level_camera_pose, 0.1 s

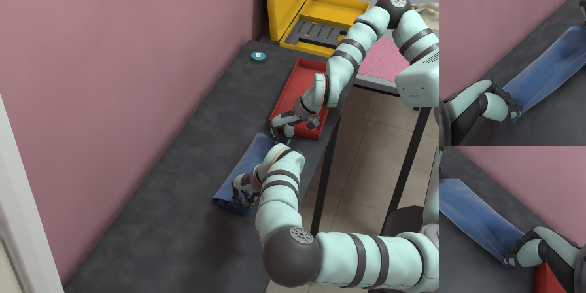R 168 950 1047, 3 98 -17, -90 10 43, 0, tips 12 34 105, 18 40 105, 2 39 105. L 79 949 857, 15 99 9, 90 -10 -43, 0, tips 13 -35 105, 19 -41 105, 3 -41 105. Base. Camera 978, 1 67 74, 100 -1 0
R542737512503598483410510543000t500500500i500500500m500500500 L520737464515599509590490457000t500500500i500500500m500500500 B500500500

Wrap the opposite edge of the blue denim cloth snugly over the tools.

R543738511t502512495i499498499m501502499 Lt501490495i498503498m501497499
